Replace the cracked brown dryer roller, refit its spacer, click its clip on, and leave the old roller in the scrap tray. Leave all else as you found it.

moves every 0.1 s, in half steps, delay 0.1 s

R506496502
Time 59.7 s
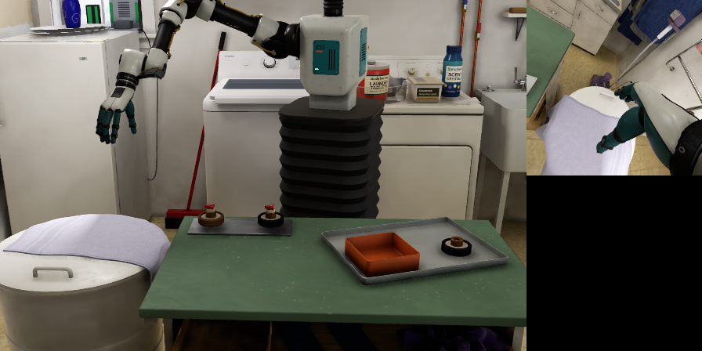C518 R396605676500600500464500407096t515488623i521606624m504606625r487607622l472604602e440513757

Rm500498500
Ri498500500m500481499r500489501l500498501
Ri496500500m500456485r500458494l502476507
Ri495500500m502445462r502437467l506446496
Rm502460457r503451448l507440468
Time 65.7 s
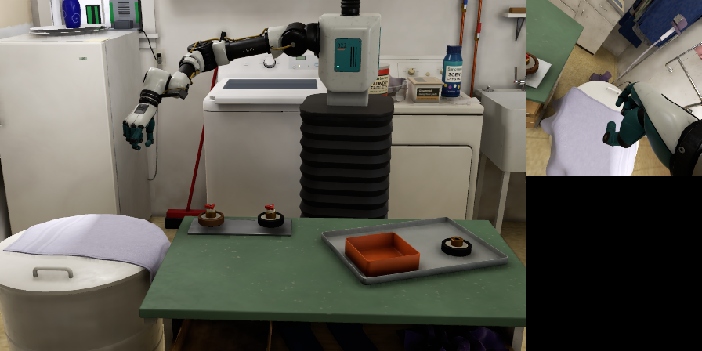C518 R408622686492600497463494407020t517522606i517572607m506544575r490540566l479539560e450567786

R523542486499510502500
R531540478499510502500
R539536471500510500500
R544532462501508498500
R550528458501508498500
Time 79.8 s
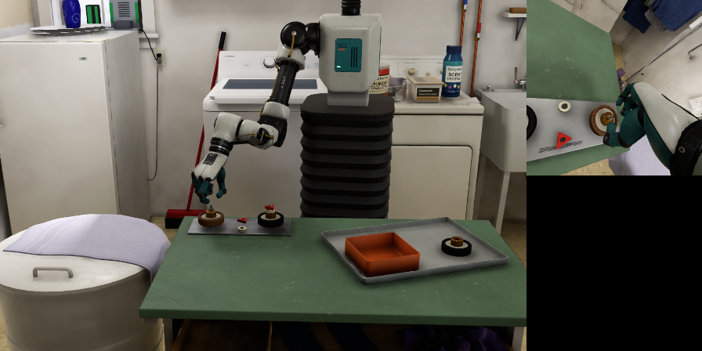C518 R461648647501600500444501417022t516521607i516573608m506543574r490540566l479539559e505618739

hold
hold
hold
R501510503m500500501
R501522503
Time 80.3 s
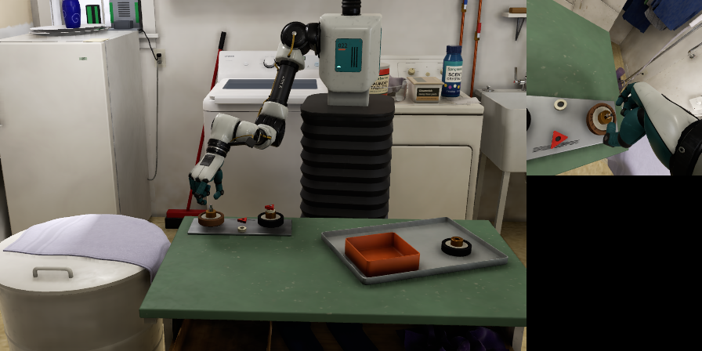C518 R461649648501600500444501417022t516521607i516573608m506543574r490540566l478539559e505618740

R502536501
R502540501t501505500i501495500
R502536501
R502520501i501495500
R502506501t500502500i500495500
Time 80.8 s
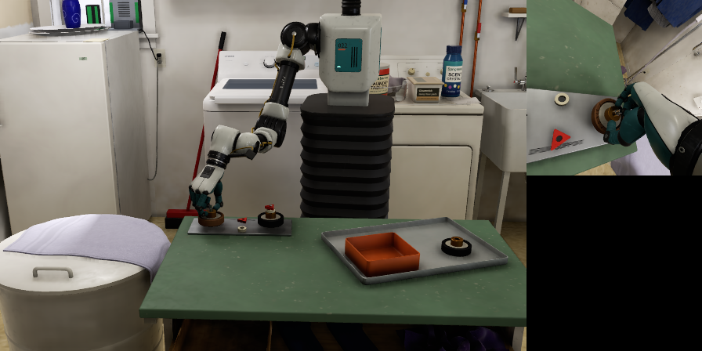C518 R460658648501600500444501417016t517525607i517568608m506543575r490540566l478539559e506619740

Ri500495500
Rt499496500i500498500
Rt500500499i501498499m500500499
Rt500503499i501496498m500500497r500500498l501500498
Rt501506498i501495497m500500497r500500497
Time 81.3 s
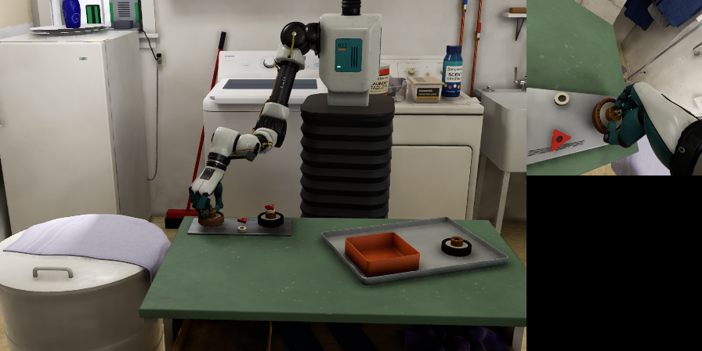C518 R460658648501600500444501417014t517525606i518565608m506543573r490540566l479539559e506619740

Rm500500497l501501497
R504496502t500505499i501493498m500500497r500500497
Rm500500497r500500497l500500498
R504488502t500506498i501491497m500500497r500500497l500500498
R504474502m500500497r500500497l500500498
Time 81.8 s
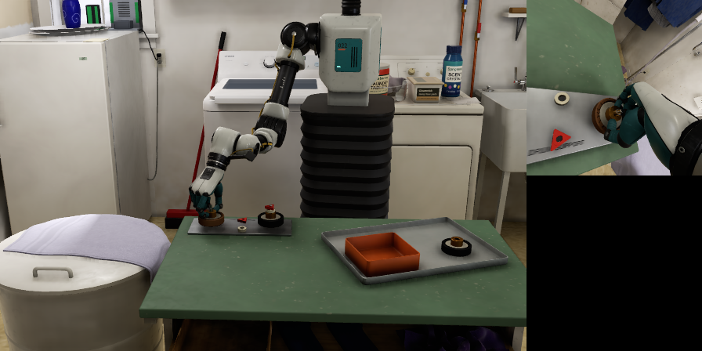C518 R460658648501600500444501417012t517527606i517566608m506543568r490540561l479540555e506619741

R502456501m500500497r500500497l500501498
R502438501i502490495m500500497l500501498
R502434501499496502500m500500497r500501498l500501498
R501436498500494500500m500501498
R500446496500486500500
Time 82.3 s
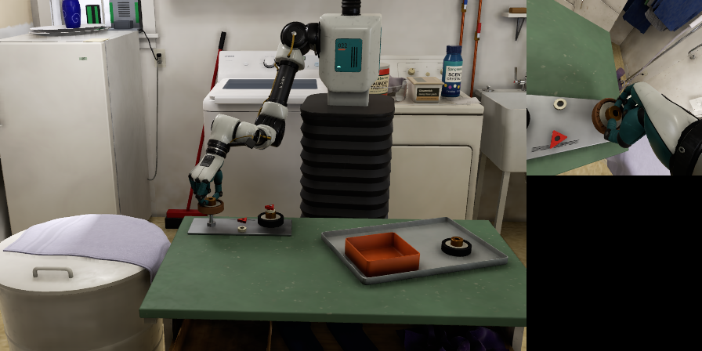C518 R460648648500600500446500416012t518527606i517566608m506543564r491540558l479541552e505619740

R495460491500476500500m500501499r499501499l500501499
R493476491500468500500
R492482488500464500500
R492488488500464500500r500502499
R492488488500464500500
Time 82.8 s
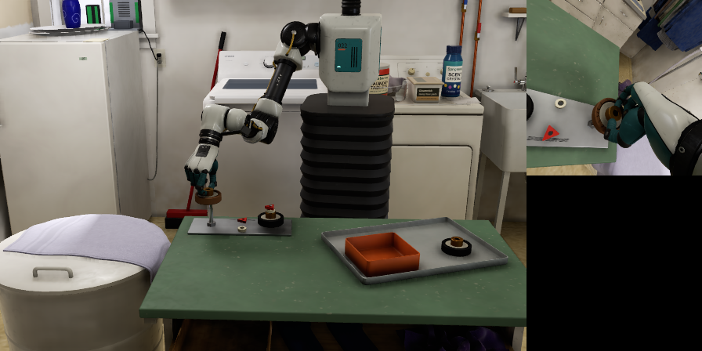C518 R458641645500600501469501405013t518527606i517566608m506545563r490542556l478542551e497614737

R494492489498464499500
R495490487498464499500
R494496489500466500500
R494498489500468500500
R496500494500476500500
